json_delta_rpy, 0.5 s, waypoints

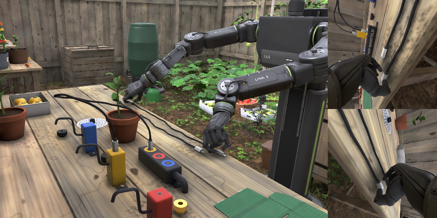R 706 -328 8, -1 -55 -83, 100 -1 0, 14, tips 14 20 91, 14 58 92, 5 36 62, -8 33 55, -18 33 50. L 706 263 9, 0 56 -83, -100 1 0, 14, tips 14 -21 91, 14 -58 92, 5 -36 63, -8 -34 55, -18 -33 50. Base. Camera 1261 815 391, -51 -80 -31, -84 54 2

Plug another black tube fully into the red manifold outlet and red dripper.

{"right": {"position": {"x": -1.4, "y": 0.0, "z": -11.3}, "rotation": {"roll": -0.1, "pitch": -0.1, "yaw": 0.3}, "grip": 0.17, "thumb": {"thumb_x": 0.4, "thumb_y": -0.3, "thumb_z": -0.4}, "index": {"index_x": -0.4, "index_y": 0.3, "index_z": -0.1}, "middle": {"middle_x": 0.0, "middle_y": 0.0, "middle_z": 0.1}, "ring": {"ring_x": -0.1, "ring_y": 0.2, "ring_z": -0.4}, "little": {"little_x": -0.6, "little_y": 0.0, "little_z": -0.1}}, "left": {"position": {"x": -1.2, "y": 0.1, "z": -11.6}, "rotation": {"roll": 0.0, "pitch": -0.1, "yaw": -0.1}, "thumb": {"thumb_x": 0.1, "thumb_y": 0.6, "thumb_z": -0.2}, "index": {"index_x": -0.1, "index_y": 0.1, "index_z": 0.0}, "middle": {"middle_x": 0.0, "middle_y": 0.0, "middle_z": 0.1}, "ring": {"ring_x": -0.1, "ring_y": -0.1, "ring_z": -0.6}, "little": {"little_x": 0.9, "little_y": 0.6, "little_z": 0.2}}, "base": {"forward": 0.2, "left": 0.0, "turn_left": 0.0}}
